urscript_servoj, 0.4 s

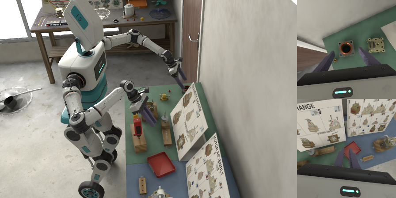R joints 91 64 -74 116 -110 89 59, 525 -314 279, 51 -8 -85, -15 -99 0, 20. L joints 78 53 -92 84 -114 53 37, 635 336 81, 50 -2 -87, -4 -100 0, 100. Torso joints 349. Base. Camera 777 -1526 1456, -17 76 -63, 98 18 -4
servoj([1.5835, 1.1208, -1.2936, 2.0277, -1.9142, 1.5505, 1.0220]) # right
rq_move(215) # right
servoj([1.3631, 0.9294, -1.6059, 1.4663, -1.9863, 0.9182, 0.6465]) # left
rq_move(56) # left
set_torso([0.349])
set_base([0.000, 0.000, 0.0000])

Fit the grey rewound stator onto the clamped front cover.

servoj([1.3248, 0.8736, -1.6076, 1.3668, -1.9826, 0.8691, 0.6140]) # left
set_base([0.000, 0.000, 0.0002])
